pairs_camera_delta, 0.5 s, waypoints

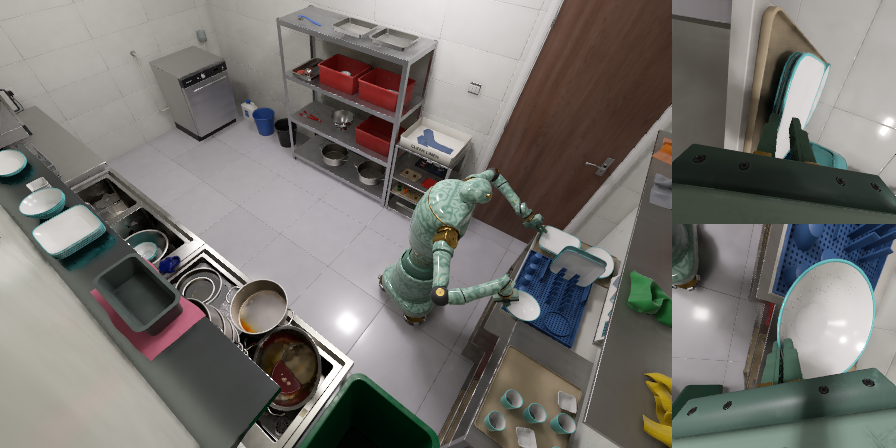R 857 404 1646, 39 60 70, 91 -15 -38, 2. L 1347 51 2119, 70 71 2, 38 -36 -85, 17. Base. Camera 2499, 1 -65 -76

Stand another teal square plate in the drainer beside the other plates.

R: position x=+0 y=+0 z=+0 rotation rx=+0.4 ry=+0.1 rz=-0.2 grip=-2 | L: position x=+0 y=+0 z=+0 rotation rx=+0.0 ry=-0.4 rz=-0.4 grip=-17 | base forward=+0 left=+0 turn_left=+0.0
